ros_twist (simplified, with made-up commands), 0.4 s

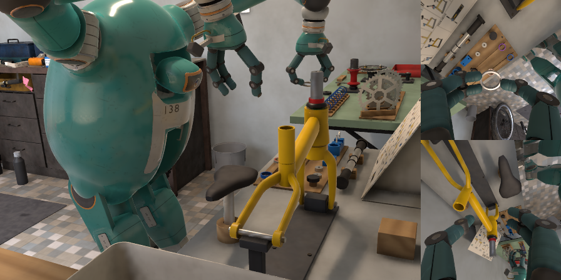R 384 -146 361, 12 33 -94, -94 34 0, 58, tips 0 -38 145, 12 37 147, -12 37 147. L 391 288 285, -10 7 -99, -69 -73 2, 28, tips 0 24 129, 12 -22 131, -12 -21 131. Base. Camera 743 -920 522, -47 83 -30, 88 47 -6

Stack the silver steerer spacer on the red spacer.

right_twist: {linear: {x: 0.000, y: 0.000, z: 0.000}, angular: {x: 0.00, y: 0.00, z: 0.00}}
right_gripper: {position: 0.058}
right_thumb: {thumb_x: 0.000, thumb_y: 0.000, thumb_z: 0.000}
right_index: {index_x: 0.000, index_y: 0.000, index_z: 0.000}
right_middle: {middle_x: 0.000, middle_y: 0.000, middle_z: 0.000}
left_twist: {linear: {x: 0.057, y: -0.151, z: 0.134}, angular: {x: -0.06, y: -0.07, z: -0.53}}
left_gripper: {position: 0.013}
left_thumb: {thumb_x: 0.000, thumb_y: 0.000, thumb_z: 0.000}
left_index: {index_x: 0.000, index_y: 0.000, index_z: 0.000}
left_middle: {middle_x: 0.000, middle_y: 0.000, middle_z: 0.000}
cmd_vel: {linear: {x: 0.000, y: 0.000}, angular: {z: 0.000}}
